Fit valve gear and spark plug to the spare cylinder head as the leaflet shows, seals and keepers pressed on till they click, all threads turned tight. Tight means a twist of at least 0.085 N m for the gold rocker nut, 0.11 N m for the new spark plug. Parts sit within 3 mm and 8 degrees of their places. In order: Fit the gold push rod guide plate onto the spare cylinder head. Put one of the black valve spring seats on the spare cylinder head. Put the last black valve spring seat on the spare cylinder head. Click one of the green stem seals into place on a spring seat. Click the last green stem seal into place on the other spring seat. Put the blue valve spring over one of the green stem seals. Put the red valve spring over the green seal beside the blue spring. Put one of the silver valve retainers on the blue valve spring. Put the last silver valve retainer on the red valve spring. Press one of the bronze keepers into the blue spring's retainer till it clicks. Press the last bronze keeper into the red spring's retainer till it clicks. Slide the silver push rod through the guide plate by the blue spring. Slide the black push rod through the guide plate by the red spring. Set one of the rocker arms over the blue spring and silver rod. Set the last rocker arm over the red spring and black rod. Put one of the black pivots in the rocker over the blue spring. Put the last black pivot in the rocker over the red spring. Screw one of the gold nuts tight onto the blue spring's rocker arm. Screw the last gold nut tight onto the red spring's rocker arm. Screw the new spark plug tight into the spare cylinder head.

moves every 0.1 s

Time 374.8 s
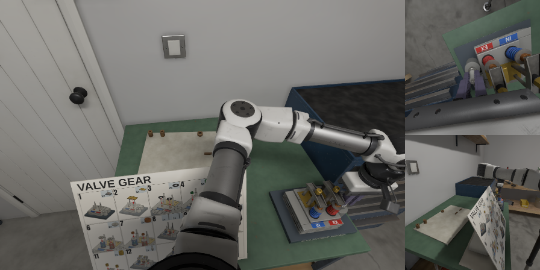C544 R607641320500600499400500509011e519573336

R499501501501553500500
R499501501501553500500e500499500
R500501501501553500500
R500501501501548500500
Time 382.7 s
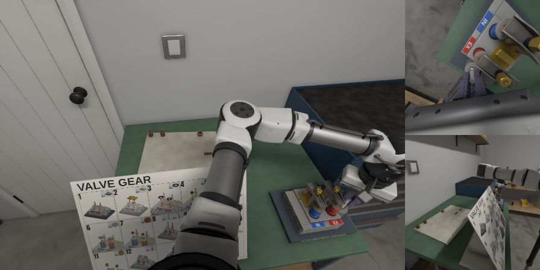C544 R607641320500600499423500563010e519574336

R500500501501548500500e500500500
R500500501501540500500
R500500501501527500500
R500500501501512499500
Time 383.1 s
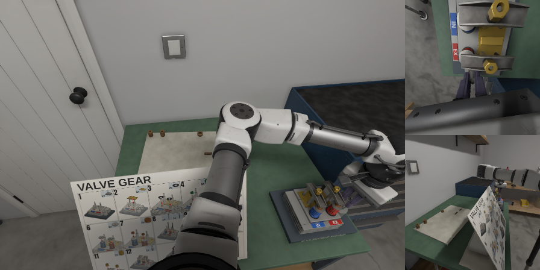C544 R607641320500600499463500593010e519575336

hold
hold
R500500501501500500510
R500500501501500500509
hold
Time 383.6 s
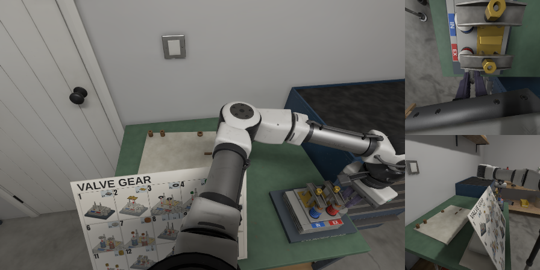C544 R607641320500600500464500593018e519575336

hold
hold
hold
R500500499500497500500
R500500500500484499500e500498500
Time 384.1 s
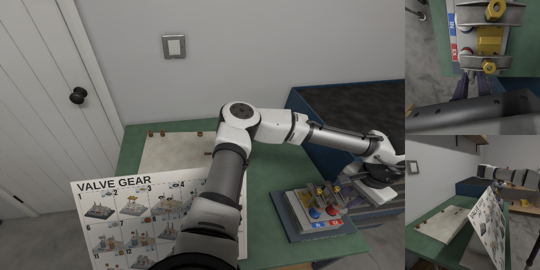C544 R607641320500600500462500593019e519575336

R500500500500469499500
R500500500500457500500e499497500
R500500500500449500500
R501500500500446500500e502497499
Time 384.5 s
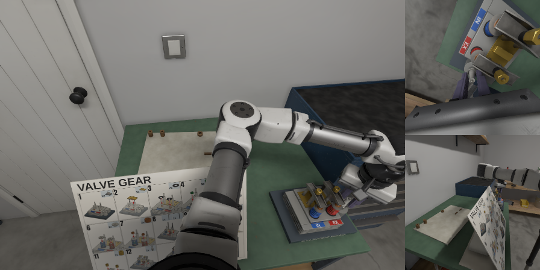C544 R607641320500600500417500555019e519574336

R500500500500446499500
R500500500500446499500e500497500
R500500500500445500500
R500500500499445500500e500497500
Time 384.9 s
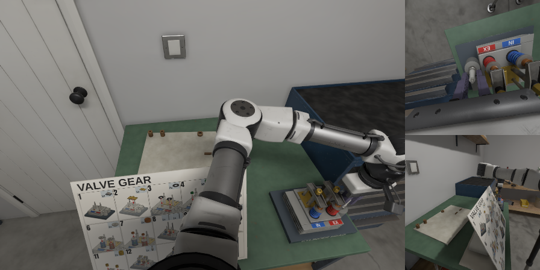C544 R607642320500600501403500477019e519573335

R500501500499446500500
R500500500500446500500e501495499
R500500499500445500500
R500499500500445499500e499496500
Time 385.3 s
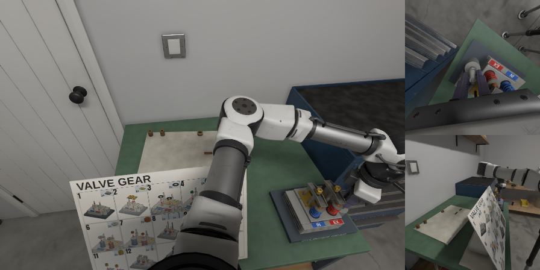C544 R607641320500600500450500413019e519571335

R500499500500446499500
R500500500500446500500e502495499
R500501500500446500500
R500500500500445500500e502496499
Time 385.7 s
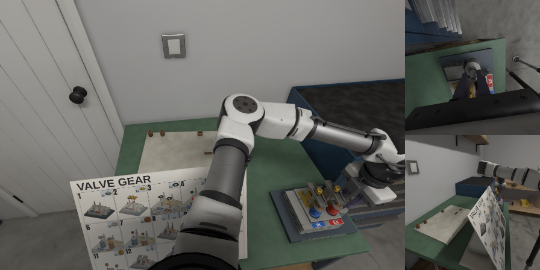C544 R607641320500600500528500404019e519570335

R500500500500445500500
R500500500500446499500e499495500
R500500500500446499500
R500500500500446500500e501494499
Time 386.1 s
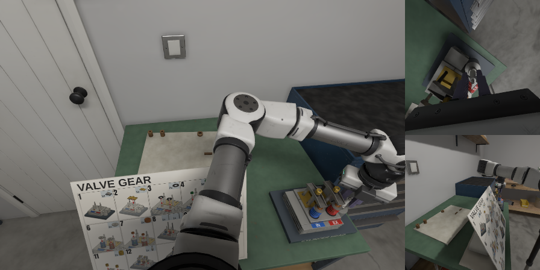C544 R607642320500600501589500455019e519569335

R500500500499446500508
R500499500500445499500e501494499
R500500500500445499500
R500500500500446499500e500493499
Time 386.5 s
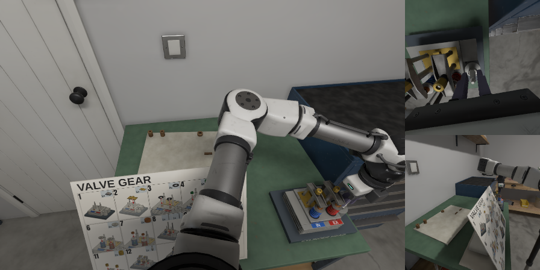C544 R607641320500600500594500535027e520567335

R500500500500449500500
R500500500500468500500
R500500500
hold
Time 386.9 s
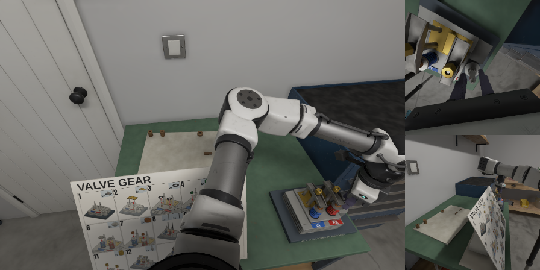C544 R607641320500600500567500574027e520565334

R500500500500500500500
hold
hold
R500505500
R500509500e501502500
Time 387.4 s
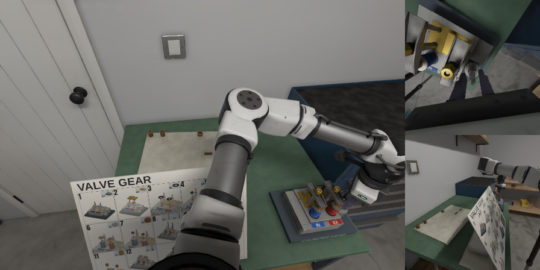C544 R607643320500600500567500575027e520566334

R500511500e501503500
R500510500e502504500
R500506500
R500502500
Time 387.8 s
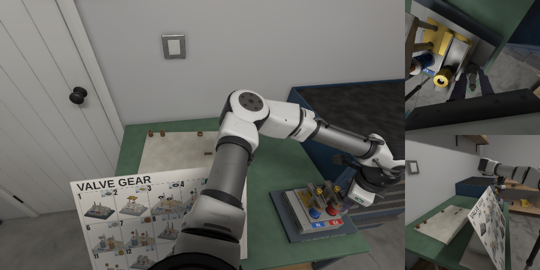C544 R607646320500600500567500574027e520567334

hold
R500500500500500500496
hold
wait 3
R500500500500500500496
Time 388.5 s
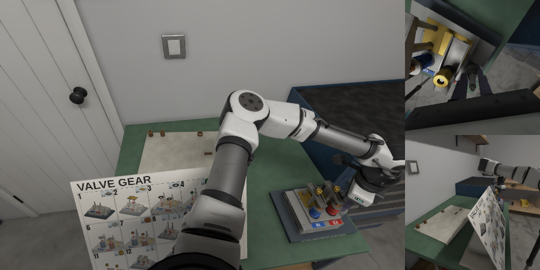C544 R607646320500600500567500574023e520567334

hold
R500500500500500500496
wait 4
R500500500500515500500
R500500500500532500500e498503501
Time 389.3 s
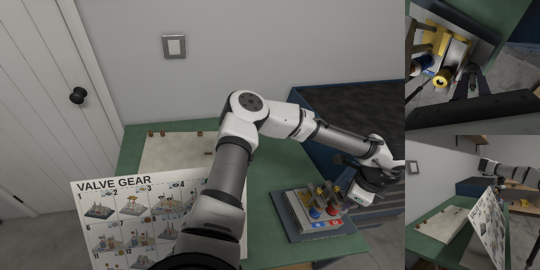C544 R607646320500600500573500568020e520567334

R500500500500544500500
R500500500500550501500e501503500
R500500500500553501500
R500500500500554500500e498504501
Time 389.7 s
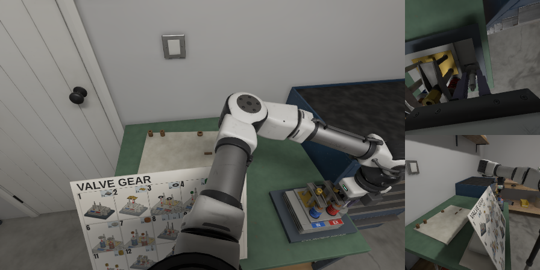C544 R607646320500600500600500504020e520569335

R500500500500554500500
R499500500500554501500e501502500
R499500500500554501500
R499500500501553501500e501502500
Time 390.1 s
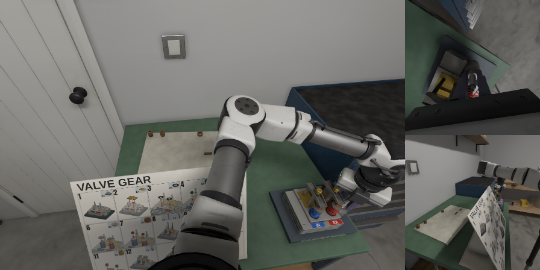C544 R607646320500600500572499430020e519571335

R499500500501553501500
R499500500500554501500e501503500
R499500500500554501500
R499500500501554501500e500501500
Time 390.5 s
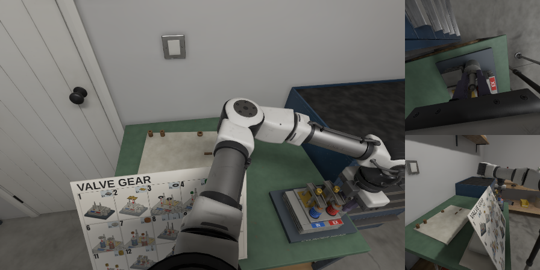C544 R607646320500600500500500400020e519573335

R499500500501554501500
R499500501501554501500e500500500
R499500501500553500500
R499500501500553500500e500499500
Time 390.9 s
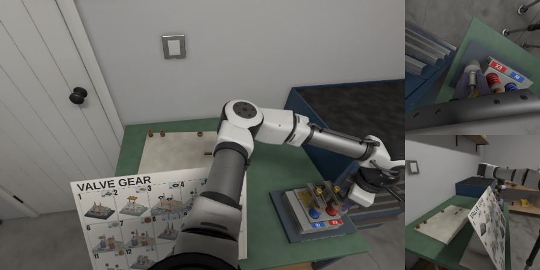C544 R607646320500600500428500431020e519574335

R499500501501554501500
R499500501501552501500
R499500501500545500500e501501500
R499500501500535500500
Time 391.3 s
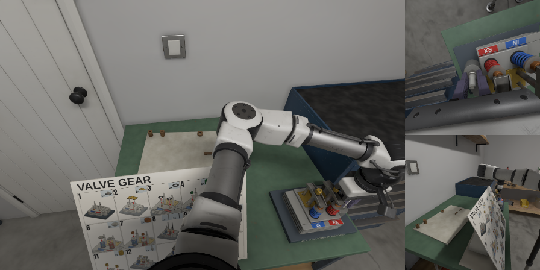C544 R607646320500600500400500498020e519574335

R499500501501520500500
hold
hold
R499500499500501501506
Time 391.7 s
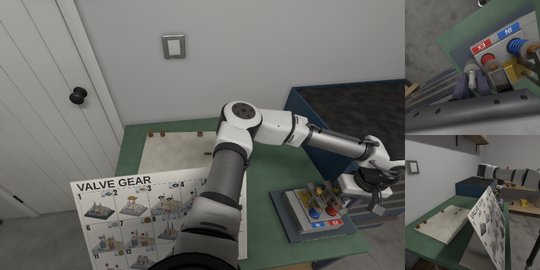C544 R607646320501600500401500515021e519575335

hold
hold
hold
hold
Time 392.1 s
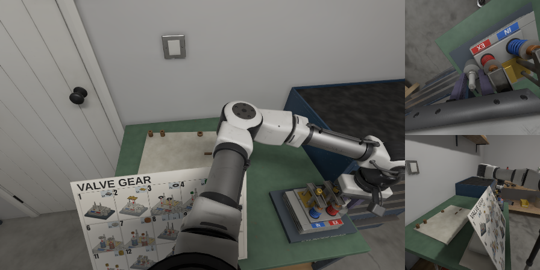C544 R607646320500600500401500516027e519575335

hold
hold
hold
R500499500
R500493500
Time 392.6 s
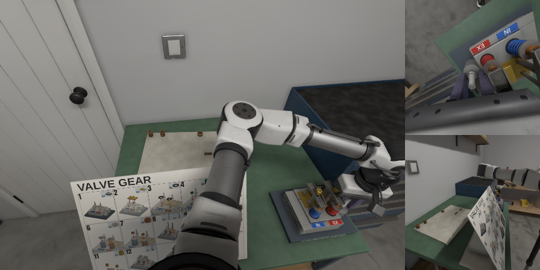C544 R607646320500600500401500516027e519574335

R500484500
R500473500e499484499
R500465500e497481499
R500460500e498480498
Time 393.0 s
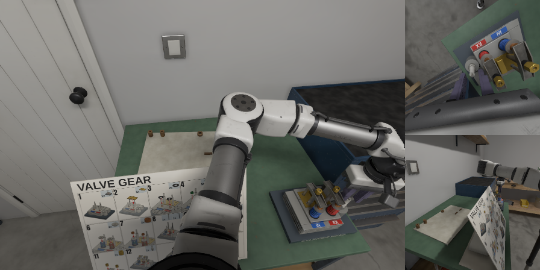C544 R607633320500600501401500516027e519569335

R500460500e497481498
R500460500e498480497
R498460498499500500540e497480497
R489463490499500500540e491481498
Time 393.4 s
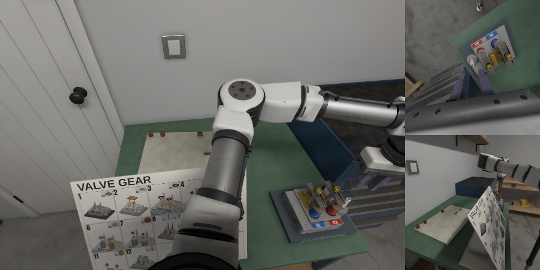C544 R606616320500600500401500516027e518560334

R480467482500500500540e484481499
R476472478500500500540
R477476479500500500540
R482483484500500500540
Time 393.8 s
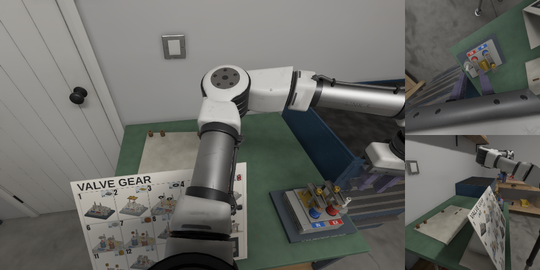C544 R596604311501600501401501516036e510553334

R489490490500500501540
R494495494499500501527
R498498497
R499499499
